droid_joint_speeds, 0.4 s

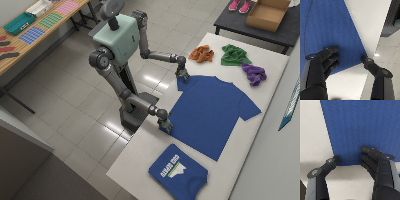R joints 15 0 4 85 -5 -100 2, 553 -256 819, 0 1 -100, 100 -2 0, 54, tips 0 -37 145, 23 35 146, 0 35 147, -23 35 146. L joints -4 -4 6 107 -13 -103 6, 435 241 819, 1 0 -100, -100 1 -1, 55, tips 0 37 145, 23 -35 146, 0 -35 146, -23 -35 146. Torso joints 833. Base. Camera 971 -744 2266, -39 38 -84, 83 54 -14

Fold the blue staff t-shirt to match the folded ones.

[0.03, 0.00, 0.00, -0.05, 0.00, 0.02, 0.00, 0.69, 0.000, 0.013, 0.000, 0.000, -0.014, 0.000, 0.000, -0.013, 0.000, 0.000, -0.011, 0.000, 0.03, 0.00, 0.00, -0.03, 0.00, 0.00, 0.00, 0.68, 0.000, -0.012, 0.000, 0.000, 0.011, 0.000, 0.000, 0.011, 0.000, 0.000, 0.010, 0.000, 0.000, 0.000, 0.000, 0.000]
